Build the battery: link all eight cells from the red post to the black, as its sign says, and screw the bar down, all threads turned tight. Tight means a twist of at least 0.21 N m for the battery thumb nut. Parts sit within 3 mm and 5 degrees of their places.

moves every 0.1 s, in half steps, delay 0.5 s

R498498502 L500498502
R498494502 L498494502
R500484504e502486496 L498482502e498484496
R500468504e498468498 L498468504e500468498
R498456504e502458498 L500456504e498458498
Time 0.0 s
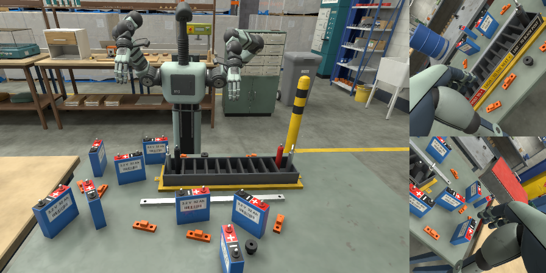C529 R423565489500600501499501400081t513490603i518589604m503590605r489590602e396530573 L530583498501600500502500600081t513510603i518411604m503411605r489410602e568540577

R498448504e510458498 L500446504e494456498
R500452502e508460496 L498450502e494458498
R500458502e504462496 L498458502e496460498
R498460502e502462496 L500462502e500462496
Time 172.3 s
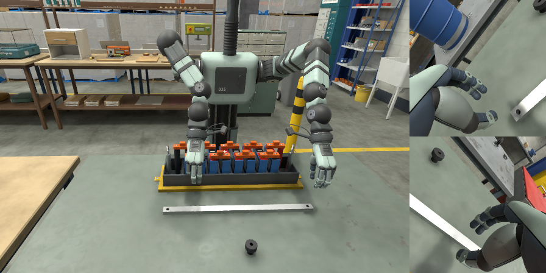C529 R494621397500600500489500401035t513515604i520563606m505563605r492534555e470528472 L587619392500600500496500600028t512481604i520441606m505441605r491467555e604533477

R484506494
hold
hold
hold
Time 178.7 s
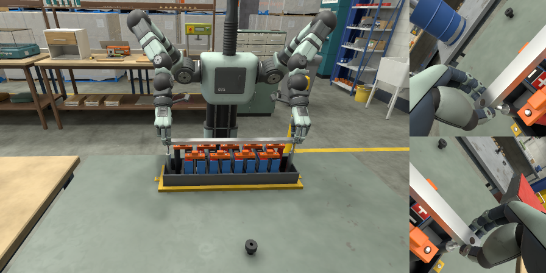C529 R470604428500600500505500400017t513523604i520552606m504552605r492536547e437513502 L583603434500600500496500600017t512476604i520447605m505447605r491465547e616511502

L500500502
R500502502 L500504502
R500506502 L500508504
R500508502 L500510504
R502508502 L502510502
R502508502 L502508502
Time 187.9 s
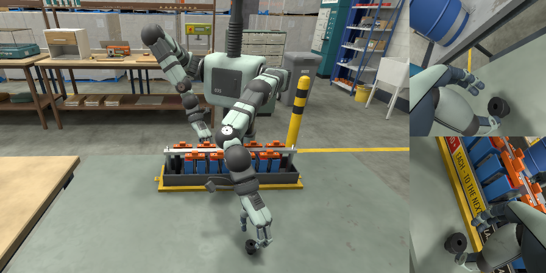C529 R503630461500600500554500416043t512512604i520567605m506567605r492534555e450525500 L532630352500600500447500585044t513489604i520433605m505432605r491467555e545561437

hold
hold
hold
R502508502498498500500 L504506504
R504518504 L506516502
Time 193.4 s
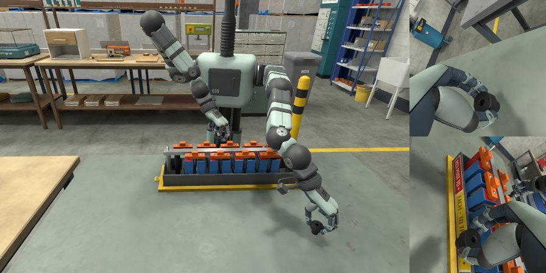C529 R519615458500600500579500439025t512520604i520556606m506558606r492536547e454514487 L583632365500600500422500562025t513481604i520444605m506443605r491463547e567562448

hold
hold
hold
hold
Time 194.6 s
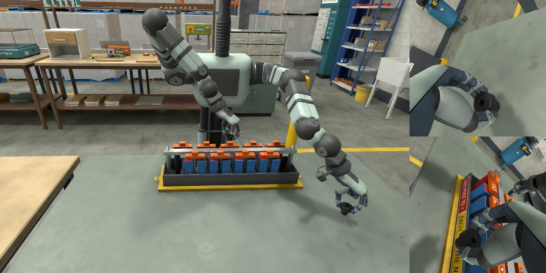C529 R528611457500600500589500454025t512520604i520556606m506558606r492536547e457511477 L608630381500600500413500550025t513481604i520444605m506443605r491463547e580554458

R402494447498552500500 L457428590502548500500
R398498457498552500500 L459434592502548500500
R394498469500550500500 L459450592502546500500
R392498479500550500500 L461470590502546500500
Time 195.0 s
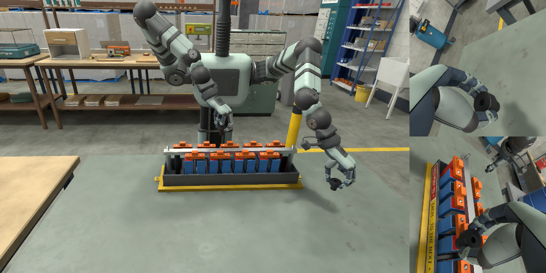C529 R516597445500600500575500434025t512520604i520556606m506558606r492536547e447506488 L602616395500600499429501570025t513481604i520444605m506443605r491463547e594529470

R400500489498546502500 L465488580502542500500
R418502497498536502500 L471498566502536502500
R446508500500524500500 L478508546502526502500
R474518500500512500500e490512492 L488516528502514500500
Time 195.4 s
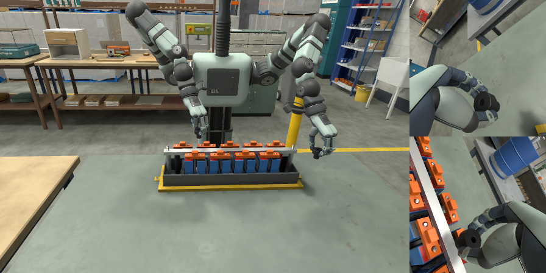C529 R495595432501600500543500410025t512520604i520556606m506558606r492536547e439506493 L592599414500600498459502591025t513481604i520444605m506443605r491463547e606512490

R490520500e496512486 L494518514502506500500
R498514502e500506488 L498514504t502481495i498511497m500507498
R500506502e502502492
R502500504500500500500e502502494
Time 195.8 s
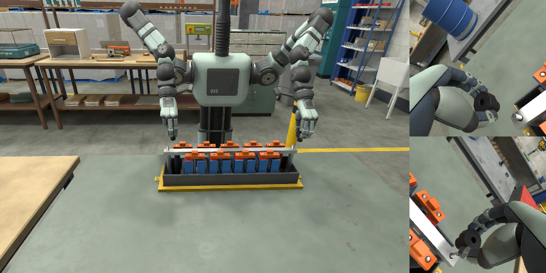C529 R473595429500600499511499401025t512520604i520556606m506558606r492536547e433507498 L585595432500600499489501599025t513481604i520444605m506443605r491463547e615509505

hold
hold
L500500502
hold
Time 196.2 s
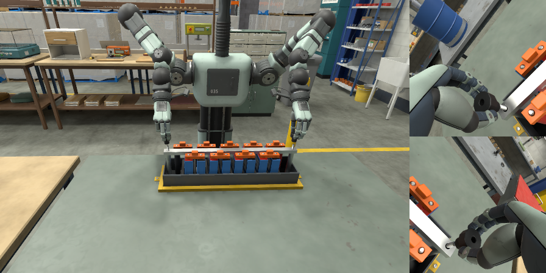C529 R469599428500600500506500400025t512520604i520556606m506558606r492536547e431509497 L583599435500600500496500600025t513481604i520444605m506443605r491463547e617510506

hold
L500500498
L500500498
hold
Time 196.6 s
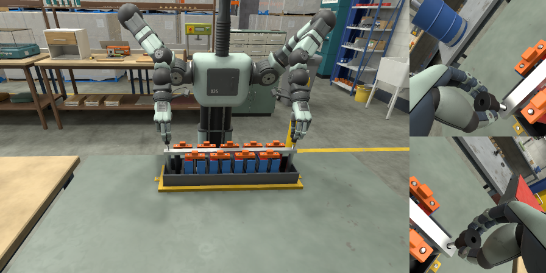C529 R470599429500600500506500400025t512520604i520556606m506558606r492536547e431509497 L583599435499600500496500600025t513481604i520443605m506443605r491463547e617510506

hold
R500504502 L498504502
R502508502 L498508502
R500510502 L500510500
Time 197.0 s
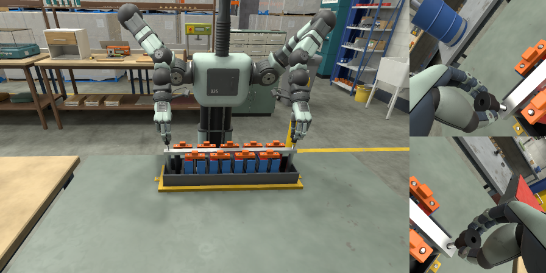C529 R470599429500600500506500400025t512520604i520556606m506558606r492536547e431509497 L583599435500600500496500600025t513481604i520443605m506443605r491463547e617511505

R500512502 L500512502
R500514504 L500514502
R500516504 L500516502
R500516502 L500516502
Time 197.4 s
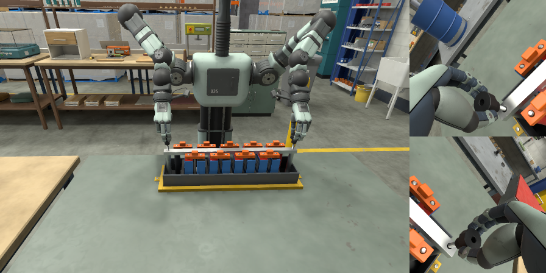C529 R470600429500600500506500400025t512520604i520556606m506558606r492536547e431509496 L583600435500600500496500600025t513481604i520443605m506443605r491463547e617511505

R500512502 L500514504
R500506502
hold
hold
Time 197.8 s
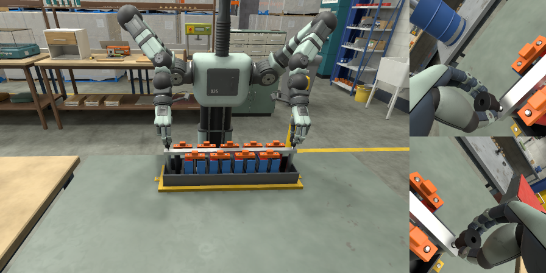C529 R470603429500600500506500400025t512520604i520556606m506558606r492536547e431510494 L583603434500600500496500600025t513481604i520443605m506443605r491463547e617512503

R498502502500512500500 L500504504500512498500
R498502504500528500500e534490484 L500504504500526498500e534526510
R500502504502554502500e570482467 L500506504502554500500
R500502502502580500500 L500506504502580500500
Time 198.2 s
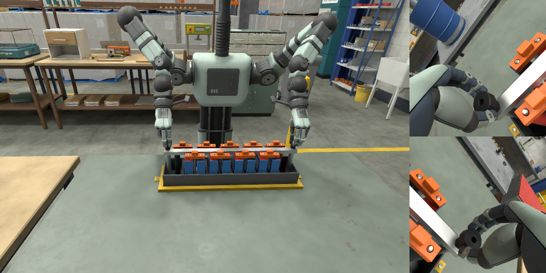C529 R470605429500600499506499400025t512520604i520556606m506558606r492536547e431511493 L583605434499600499496501600025t513480604i520443605m506443605r491463547e617513501

R500502502500596500500 L502506504500596500500
R498502504498604500500 L502506504500604500500
R498502504498608500500 L500506504500608498500
R498502504500608500500 L500506504500608498500
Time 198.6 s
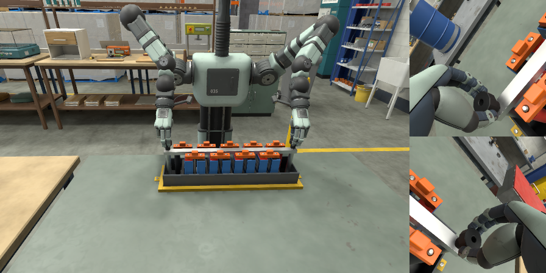C529 R470605429500600500484500401025t513520604i520556606m506558606r492536547e439508489 L583605434500600500518500598025t513481604i520444605m506443605r491463547e624518504

R498502504500610498500 L500504504500608498500
R498502504500610498500 L500504502500608498500
R500500504500608498500e564544465 L500506502500606500500
R500500504500608500500e566546471 L500504504500608500500
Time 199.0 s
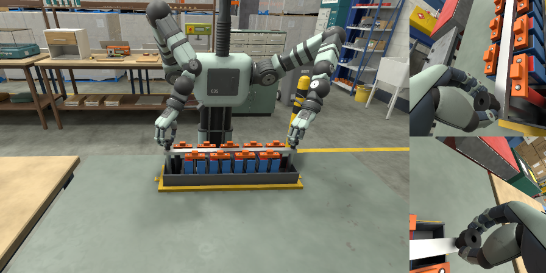C529 R470605429500600499427500432025t512520604i520557606m506558606r492536547e460506483 L583605434500600500574501567025t514480604i520443605m506443605r491463547e631525506

R502500504500608500500e552552468 L502504504500608498500
R502502504500608498500e532552466 L500506502500608498500
R502500504498606498500 L500504502500608498500
R504500504498606498500e486544468 L500504502500606498500
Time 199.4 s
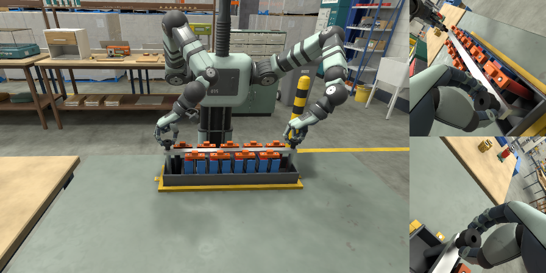C529 R469605429500600500400500507025t512520604i520556606m506558606r492536547e475513474 L583605434500600499600500492025t515480604i520443605m506443605r491463547e623524494

R504500502500582498500 L500504502500584498500
R502500502500548498500t500518495i498490497e480516486 L500504502500552500500
R504500502500522500500 L502504502500524500500t498482495
R504500502500508500500 L502504502500508500500
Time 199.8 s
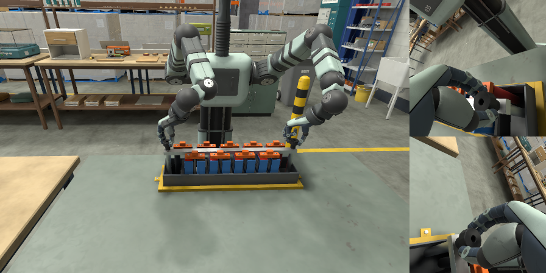C529 R469605429500600500438500578025t513520604i520557606m506558606r492536547e485523468 L583605435500600499563500422025t515480604i520443605m506443605r491463547e604522479

hold
hold
Rt500516496m499491497 Lt499484495i499510497m500506498
R504500502500496498500t500507499i500496499m500496499 L500504502500498500500t499493498i499505499m500503499
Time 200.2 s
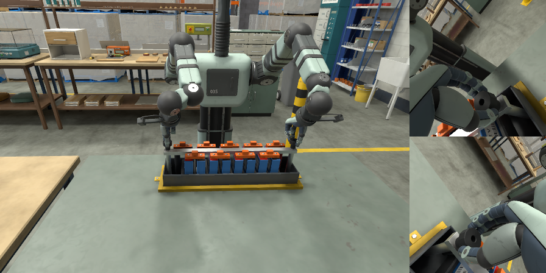C529 R469605429500600500485500599025t513520604i520557606m506558606r492536547e482529463 L583605435500600500516500401025t516480604i520443605m506443605r491463547e583521473

R504498502500486498500t500499500i500501500m501500500 L500500502500490500500t501500500i500499500m500500501
R504496502498472500500m500501500 L500498502500474502500t500500501m500499500
R502496502498440502500m500501500 L500498502500442502500t500500501i500499500m500499500
R502498504500410502500t499499500i499500500m500501500 L502498502500412502500t500500499i500499500m500499499
R502496504500400502500t500498500i500501500m500501500 L504498504500400502500t500501500i500498500m500498500
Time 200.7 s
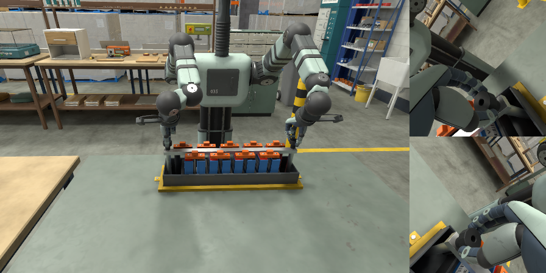C529 R469605429500600500487500599025t513520604i520557606m506558606r492536547e481529463 L583605435500600500514500401025t514480604i520443605m506443605r491463547e582521473

R500496504500398500500t500495500i500505500m500505500r500499501 L502498504500398500500t500505500i499494500m500494500r500501501e596506547
R496498502500396500500t500492500i500509499m499509499r500499504 L498498502500398500500t499507500i499491500m500490500r500501504
R494500502500398500500t500494500i500508499m499507499r500499505 L496496502500398502500i500493500m499491500r500501504
R494500502500398502500i500504499m500503499r500500505 L496496502500396502500m499496500r500501505
